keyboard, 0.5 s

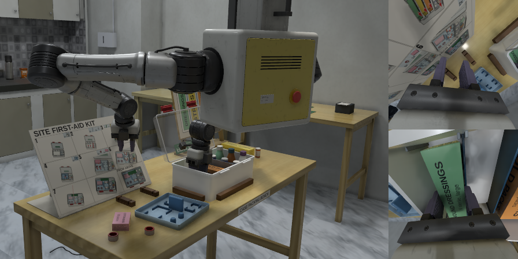R 30 519 1444, -6 100 -8, 60 10 79, 45. L -233 409 1428, 1 94 34, 100 0 -3, 30. Base. Camera 588, 1 23 97, 100 -3 0

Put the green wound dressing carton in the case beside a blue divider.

R> f3 z10
